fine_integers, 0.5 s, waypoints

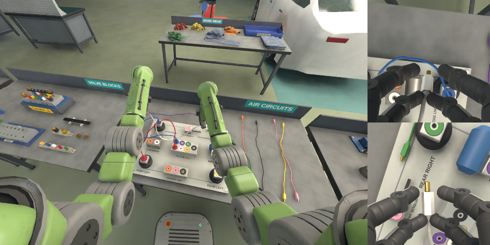R 602 -103 181, 2 -8 -100, -97 -26 0, 19, tips 18 -18 147, 18 18 147, -18 8 146, -18 -10 146. L 637 272 235, 2 25 -97, 100 -8 0, 19, tips 18 17 147, 18 -18 147, -18 -12 147, -18 5 144. Base. Camera 108 8 809, 63 2 -78, 3 -100 0
60191,-10256,18073,24488,-18829,999,1923,1842,-1768,14687,1842,1755,14675,-1842,828,14627,-1842,-959,14645,63748,27194,23477,-21685,-20110,-2770,1924,1842,1743,14688,1842,-1781,14663,-1842,-1196,14662,-1842,534,14367,0,0,0

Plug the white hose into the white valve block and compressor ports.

60370,-10458,17946,24503,-18851,942,1982,1842,-1750,14644,1842,1780,14684,-1842,-177,14194,-1842,107,14161,63932,26918,23457,-21674,-20091,-2777,1902,1842,1758,14692,1842,-1790,14659,-1842,159,14102,-1842,-1021,13544,-2646,3433,247
